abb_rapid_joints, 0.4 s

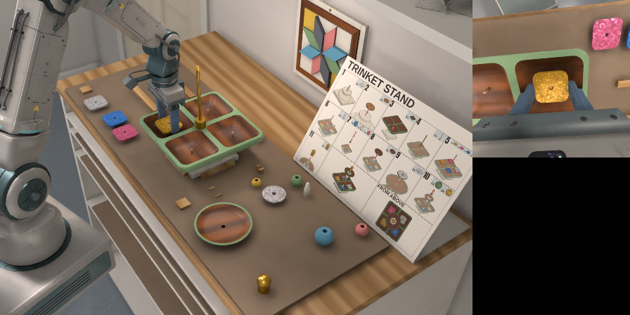R joints -7 25 -2 114 1 41 22, 512 46 110, 0 0 -100, 29 96 0, 57. Torso joints 564. Base. Camera -283 -844 995, 58 49 -65, 64 -77 0
MoveAbsJ [-7.1,25.2,-1.6,113.8,1.1,41.0,21.6], vmax, fine, tool0;
g_MoveTo 57.2;
Set_torso [563.9];
Set_base [0.0,0.0,0.0];

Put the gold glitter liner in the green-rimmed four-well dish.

MoveAbsJ [-7.1,26.1,-1.6,114.1,1.1,39.8,21.5], vmax, fine, tool0;
g_MoveTo 47.0;
Set_base [-0.2,0.0,0.0];
